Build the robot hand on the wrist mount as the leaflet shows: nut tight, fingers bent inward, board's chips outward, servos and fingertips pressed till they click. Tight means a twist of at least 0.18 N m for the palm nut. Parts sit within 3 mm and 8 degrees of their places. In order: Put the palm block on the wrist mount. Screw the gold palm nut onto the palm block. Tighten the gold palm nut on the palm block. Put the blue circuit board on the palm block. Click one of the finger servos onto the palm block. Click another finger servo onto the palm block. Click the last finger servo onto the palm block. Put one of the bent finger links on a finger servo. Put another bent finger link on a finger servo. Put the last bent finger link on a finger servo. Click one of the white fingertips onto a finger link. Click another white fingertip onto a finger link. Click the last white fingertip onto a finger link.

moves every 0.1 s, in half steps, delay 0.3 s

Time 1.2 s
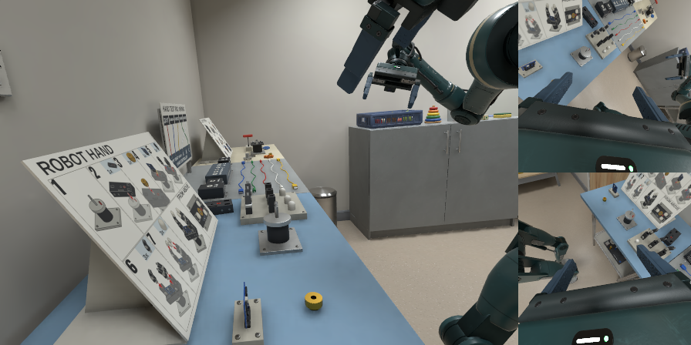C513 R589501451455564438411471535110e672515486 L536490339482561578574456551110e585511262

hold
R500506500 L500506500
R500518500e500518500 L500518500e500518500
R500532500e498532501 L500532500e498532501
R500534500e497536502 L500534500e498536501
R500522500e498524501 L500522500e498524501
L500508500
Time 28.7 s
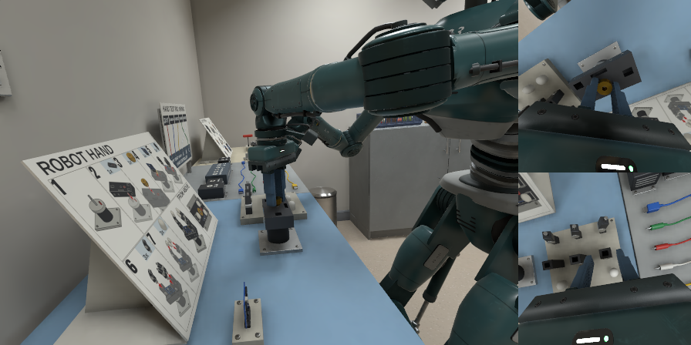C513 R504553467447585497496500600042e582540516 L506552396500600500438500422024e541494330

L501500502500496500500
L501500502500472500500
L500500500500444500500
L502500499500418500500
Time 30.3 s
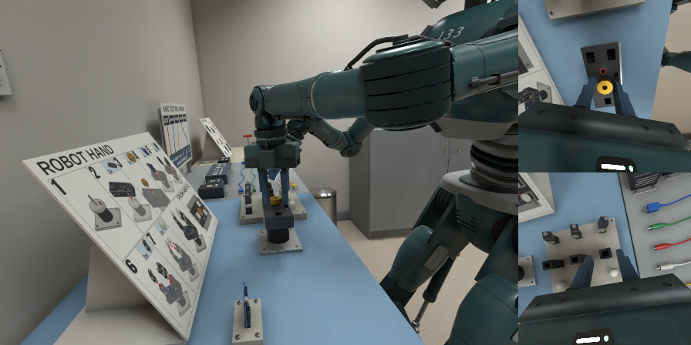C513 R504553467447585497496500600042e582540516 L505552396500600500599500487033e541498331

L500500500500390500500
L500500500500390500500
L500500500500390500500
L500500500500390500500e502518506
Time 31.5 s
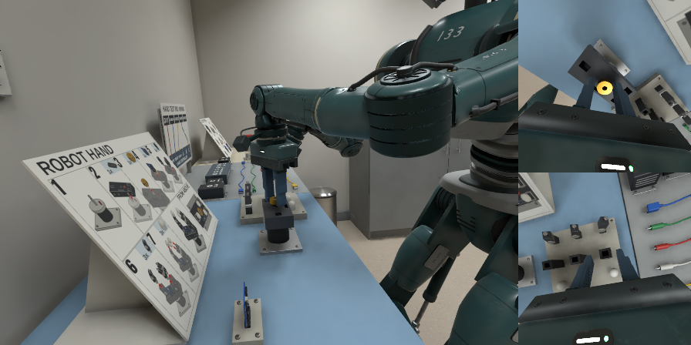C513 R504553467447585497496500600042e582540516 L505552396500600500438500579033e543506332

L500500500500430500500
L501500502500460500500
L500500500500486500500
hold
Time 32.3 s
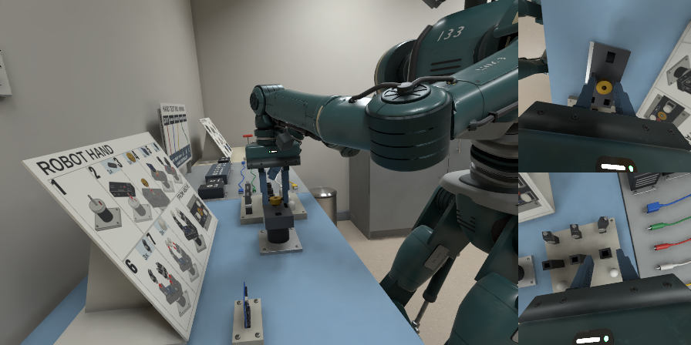C513 R504553467447585497496500600042e582540516 L505552396500600500400500496033e543509333

L499500498500504500500
L499500498500528500500
L499500498500556500500
L500500500500584500500
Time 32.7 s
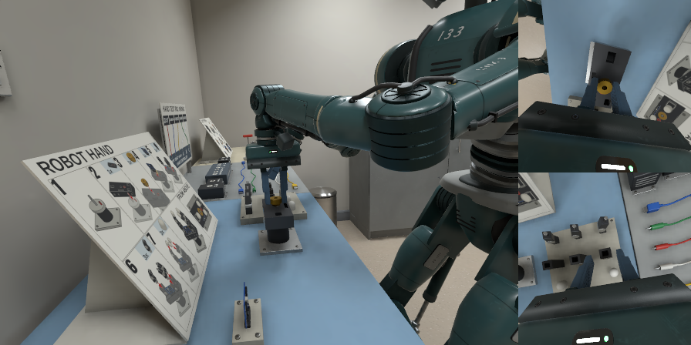C513 R504553467447585497496500600042e582540516 L505552397500600500400500496025e543509333

L500500500500602500500
L500500500500610500500
L500500500500612500500
L500500500500612500500
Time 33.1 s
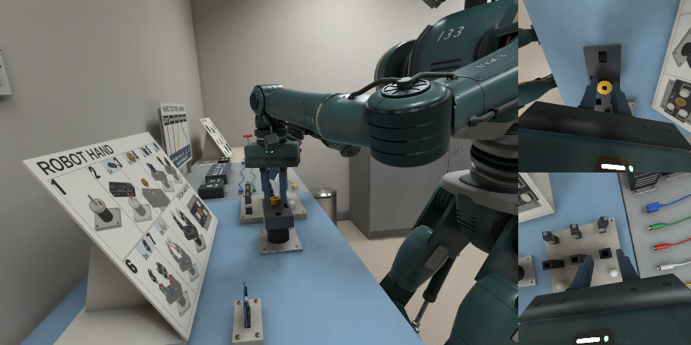C513 R504553468447585497496500600042e582540516 L505552397500600500406500534024e543508332

L500500500500612500500
L500500500500612500500
L500500500501612502500
L500500500501612502500
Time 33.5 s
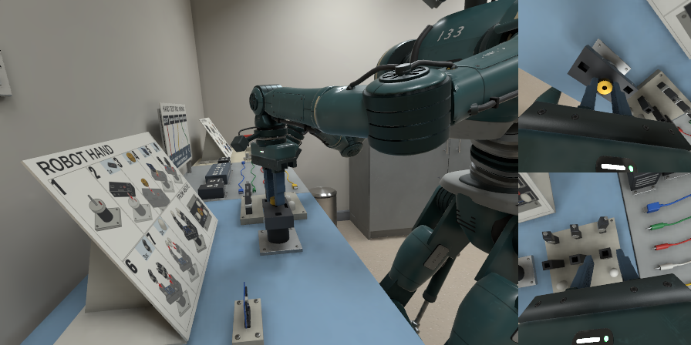C513 R504553467447585497496500600042e582540516 L505552397500600500461500592024e542504331

L499500498500612500500
L499500498500612500500
L499500498500612500500
L499500498500612500500
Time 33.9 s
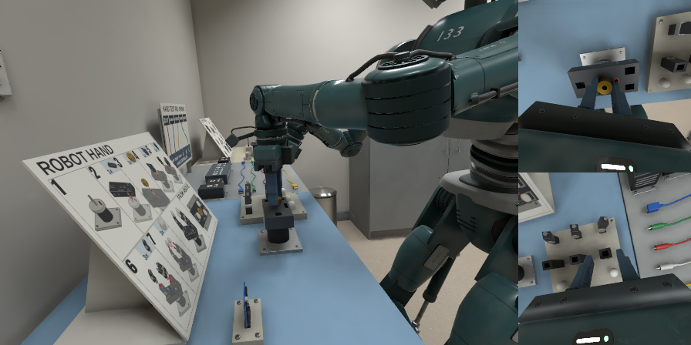C513 R504553468447585497496500600042e582540516 L505552397500600500542500591024e542501331

L499500498501612502500
L499500498500610500500
L499500498500610500500
L499500498500612500500
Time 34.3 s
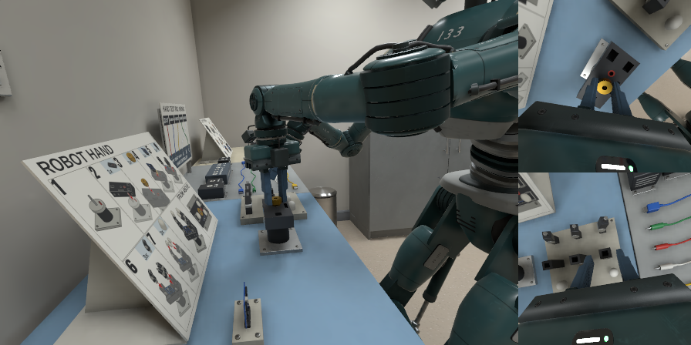C513 R504553468447585497496500600042e582540516 L505552397500600500598500520024e541498331

L499500498500612500500
L499500498500612500500
L499500498500612500500
L499500498501612502500
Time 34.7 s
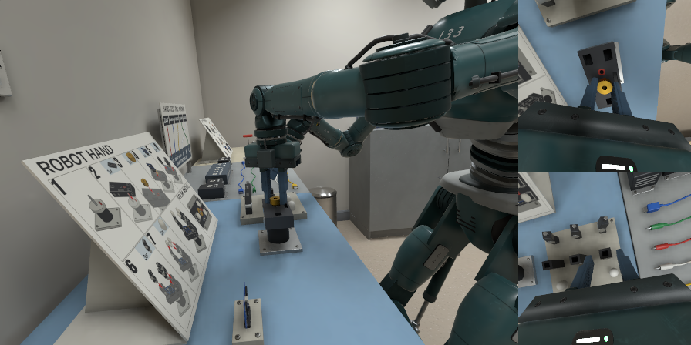C513 R504553468447585497496500600042e582540516 L505552397500600500586500450024e541497330

L499500498501612502500
L499500498500612500500
L499500498500608500500
L499500498501592502500
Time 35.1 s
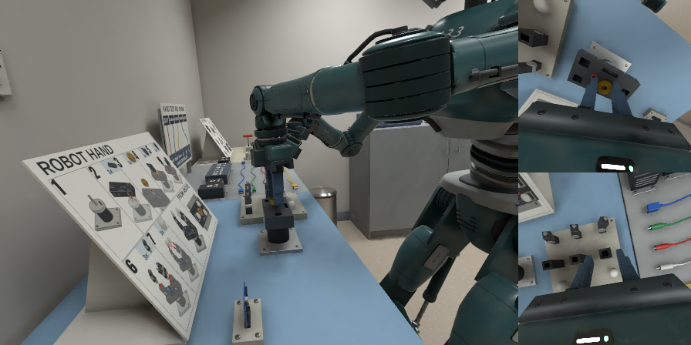C513 R504553468447585497496500600042e582540516 L505552397500600500510500401024e541495330

L499500498500572500500
L500500500500542500500
hold
hold
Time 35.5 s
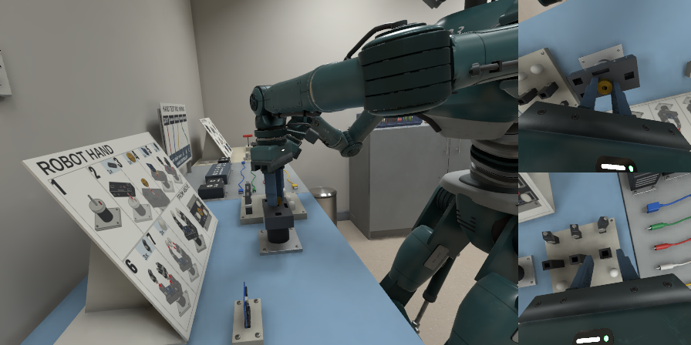C513 R504553468447585497496500600042e582540516 L505552396500600500441500419024e541494330

hold
L500500500500500500510
L500500500500500500508
hold
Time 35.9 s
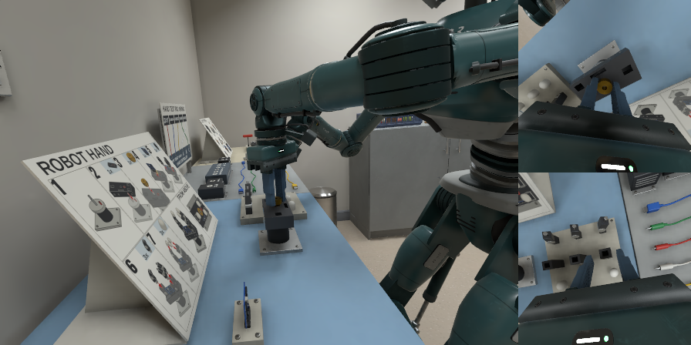C513 R504553467447585497496500600042e582540516 L505552396500600500432500427024e541494330

hold
L500500500500484500500
L500500500500458500500
L500500500500430500500
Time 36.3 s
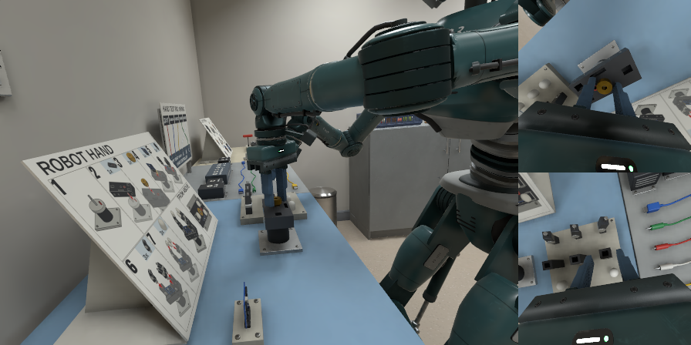C513 R504553467447585497496500600042e582540516 L505552396500600500432500427032e541494330

L500500500500406500500
L500500500500394500500
L500500500500390500500
L500500500500388500500
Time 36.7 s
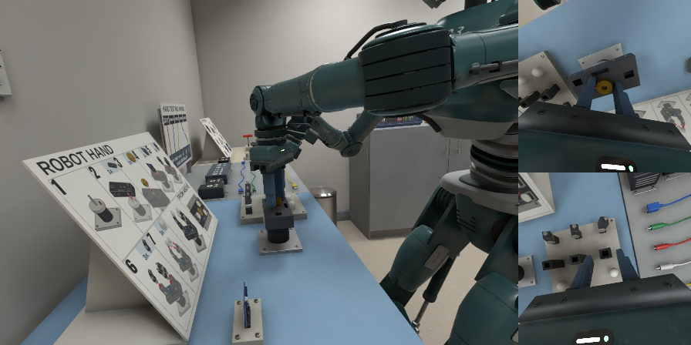C513 R504553467447585497496500600042e582540516 L505552396500600500464500407032e541494330

L500500500500388500500
L500500500500388500500
L500500500500388500500
L500502500500388500500
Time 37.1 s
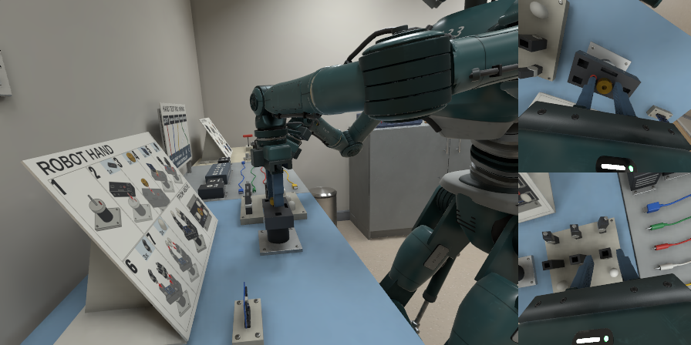C513 R504553467447585497496500600042e582540516 L505552396500600500544500410032e541496330

L500500500500388500500
L500500500500388500500
L500500500500390500500
L500500500500390500500
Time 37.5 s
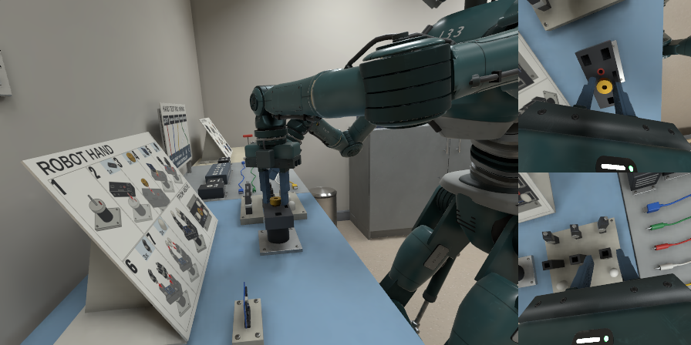C513 R504553467447585497496500600042e582540516 L505553396500600500596500472032e541498330

L500500500500388500500
L500500500500388500500
L500500500500388500500
L500500500500388500500e502518503
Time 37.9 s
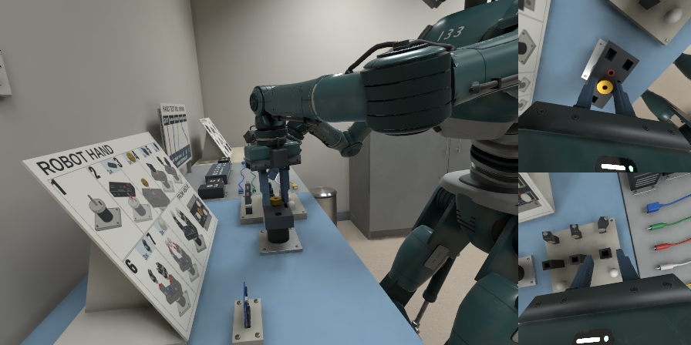C513 R504553467447585497496500600042e582540516 L505552396500600500585500552032e541500331

L500500500500388500500
L500500500500388500500
L500500500500388500500
L500500500500390500500
